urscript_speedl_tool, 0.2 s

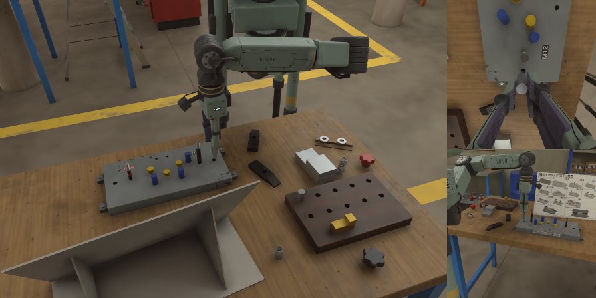R -40 620 779, 0 100 0, -32 0 95, 16. Base. Camera 731, -2 65 76, 100 2 0

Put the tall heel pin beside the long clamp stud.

speedl(in_tool([0.007, 0.002, 0.002, 0.00, 0.00, 0.00]), a=5)
rq_move(239)
set_base([0.000, 0.000, 0.00])
